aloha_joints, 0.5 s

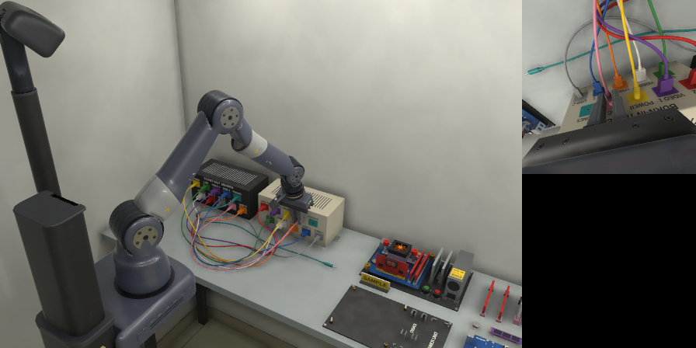R joints 23 51 80 10 35 -30, 578 -194 893, 26 0 -96, 0 100 0, 13. Torso joints 543. Base. Camera -653 -841 1825, 74 47 -48, 54 -84 -1
[0.401, 0.887, 1.398, 0.182, 0.617, -0.532, 0.12, 0.543, 0.000, 0.000, 0.000]

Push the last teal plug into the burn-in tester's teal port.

[0.407, 0.848, 1.416, 0.170, 0.637, -0.508, 0.15, 0.543, 0.000, 0.000, 0.000]
